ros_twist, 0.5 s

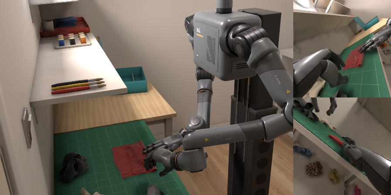R 326 -5 745, 40 0 -92, 92 1 40, 29, tips 58 103 74, 33 143 96, 6 154 101, -22 144 97. L 424 196 854, 23 -41 -88, -44 76 -47, 30, tips 17 -24 124, 26 -70 125, 6 -70 124, -15 -70 121. Base. Camera 732 1206 1581, -25 -89 -38, -95 29 -6

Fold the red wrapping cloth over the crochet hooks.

right_twist: {linear: {x: 0.018, y: 0.000, z: -0.001}, angular: {x: 0.00, y: 0.00, z: 0.00}}
right_gripper: {position: 0.028}
right_thumb: {thumb_x: 0.000, thumb_y: 0.000, thumb_z: 0.000}
right_index: {index_x: 0.000, index_y: 0.000, index_z: 0.000}
right_middle: {middle_x: 0.000, middle_y: -0.002, middle_z: 0.000}
right_ring: {ring_x: 0.000, ring_y: 0.000, ring_z: 0.000}
left_twist: {linear: {x: -0.001, y: 0.000, z: 0.000}, angular: {x: 0.00, y: 0.00, z: 0.00}}
left_gripper: {position: 0.030}
left_thumb: {thumb_x: 0.000, thumb_y: 0.000, thumb_z: 0.000}
left_index: {index_x: 0.000, index_y: 0.000, index_z: 0.000}
left_middle: {middle_x: 0.000, middle_y: 0.000, middle_z: 0.000}
left_ring: {ring_x: 0.000, ring_y: 0.000, ring_z: 0.000}
cmd_vel: {linear: {x: 0.000, y: 0.000}, angular: {z: 0.000}}
